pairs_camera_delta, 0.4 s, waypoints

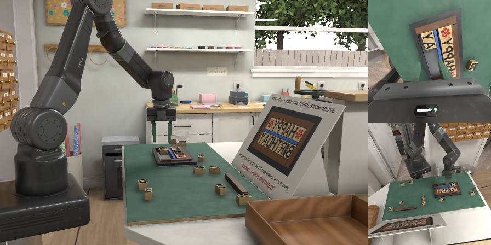R -85 63 1320, 0 99 16, 100 0 1, 45. Camera 355, 0 -99 -16

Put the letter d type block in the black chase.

position x=-12 y=+15 z=-118 rotation rx=+0.1 ry=+26.3 rz=+4.2 grip=+1
